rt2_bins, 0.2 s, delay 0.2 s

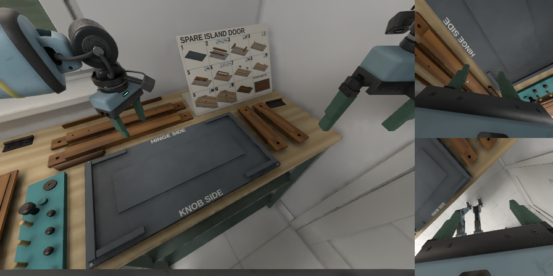R 415 -277 250, 0 0 -100, 0 -100 0, 110. L 533 212 133, 0 0 -100, -94 35 0, 64. Base. Head 0 49. Camera 207 0 444, 66 0 -75, 0 -100 0

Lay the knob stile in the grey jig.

0 128 128 128 128 128 128 0 147 150 108 128 127 182 107 128 128 128 128 128
